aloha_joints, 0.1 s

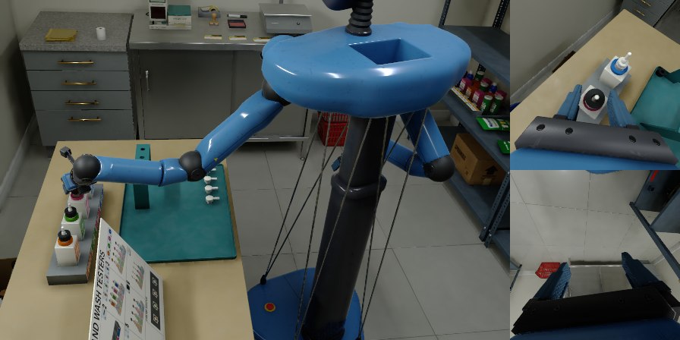R joints -4 -60 143 -3 -52 6, 210 -215 18, 52 0 -85, 0 100 0, 94. L joints 87 44 64 41 -94 113, 255 837 158, 66 13 -74, 20 -98 0, 48. Torso joints 683. Base. Camera -1100 924 1160, 71 -39 -58, -43 -90 7
[1.522, 0.769, 1.111, 0.711, -1.639, 1.966, 0.51, -0.077, -1.050, 2.498, -0.055, -0.901, 0.100, 1.00, 0.683, 0.000, 0.000, 0.000]

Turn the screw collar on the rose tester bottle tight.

[1.448, 0.836, 1.076, 0.466, -1.730, 2.011, 0.51, -0.076, -1.050, 2.497, -0.054, -0.901, 0.098, 1.00, 0.683, 0.000, 0.000, 0.000]
